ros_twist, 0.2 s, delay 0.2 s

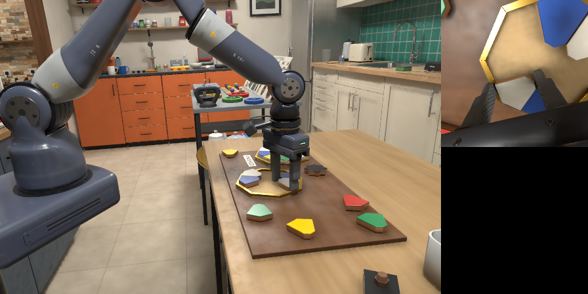R 338 -455 36, 0 0 -100, 55 84 0, 55. Base. Camera -330 -664 348, 83 47 -30, 48 -88 -5

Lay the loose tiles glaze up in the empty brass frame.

twist: {linear: {x: -0.045, y: -0.018, z: 0.068}, angular: {x: 0.01, y: 0.01, z: 0.04}}
gripper: {position: 0.065}
cmd_vel: {linear: {x: 0.000, y: 0.000}, angular: {z: 0.00}}
